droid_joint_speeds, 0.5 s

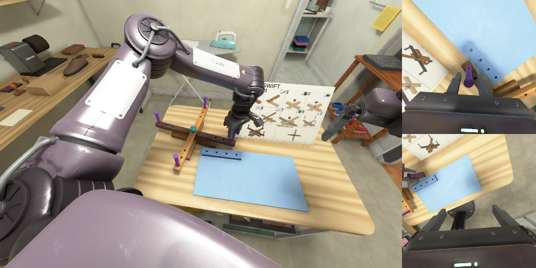R joints -32 146 55 103 -83 44 147, 454 -190 375, 0 0 -100, 0 -100 0, 110. L joints 110 14 -127 79 -62 25 37, 560 99 134, 0 0 -100, -88 47 0, 36. Torso joints 776. Base. Head 28 51. Camera 124 35 642, 56 30 -78, 47 -88 0

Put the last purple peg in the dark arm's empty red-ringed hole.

[0.00, 0.00, 0.00, 0.00, 0.00, 0.00, 0.00, 0.00, 0.18, 0.07, 0.09, 0.14, -0.15, 0.08, 0.02, 0.67, 0.000, 0.000, 0.000, 0.000, 0.00, 0.00]
